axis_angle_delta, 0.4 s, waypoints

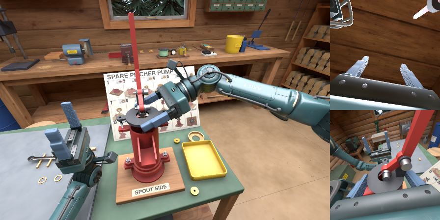R 458 -23 257, -11 92 -39, 99 11 -2, 92. L 418 154 301, 0 -1 100, 100 5 0, 90. Base. Head -11 34. Camera 117 -18 506, 81 -16 -57, -20 -98 0

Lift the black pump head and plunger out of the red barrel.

right position: -0.4 -0.1 7.2; rotation: 0.64 -0.75 -0.16 1.0; gripper: 8.3
left position: -0.1 0.0 0.0
base: 0.0 0.0 0.0
head: 0.1 -0.1
